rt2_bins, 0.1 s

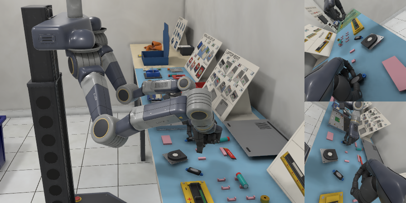R 459 -470 113, 1 0 -100, 50 87 1, 0, tips 18 40 106, 19 50 107, 7 45 63, -10 43 56, -22 42 51. L 495 -195 7, 1 -8 -100, -17 98 -8, 7, tips 18 -31 107, 18 -62 108, 7 -44 67, -10 -41 60, -21 -40 54. Base. Camera 219 -1321 620, 9 93 -36, 100 -10 0

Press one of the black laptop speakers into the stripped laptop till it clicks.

0 128 128 128 128 128 128 255 128 128 128 128 128 128 128 128 128 128 128 128 128 128 128 127 129 137 128 128 128 245 128 128 128 128 128 128 128 128 128 128 128 128 128 128 128 128 128 128
